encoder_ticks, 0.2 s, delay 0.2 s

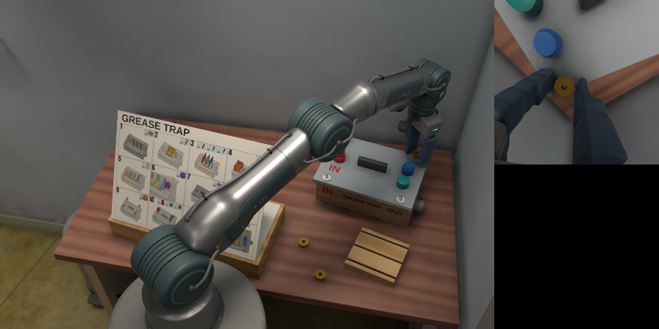R joints 63 67 37 0 76 15, 379 -683 139, 0 0 -100, 98 20 0, 36. Torso joints 248. Base. Camera -573 -78 1197, 69 -10 -72, -20 -98 -6
2764,2814,2468,2047,2908,2223,36,248,0,0,2048

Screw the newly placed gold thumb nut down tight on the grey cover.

2765,2782,2534,2049,2873,1873,35,248,0,0,2048
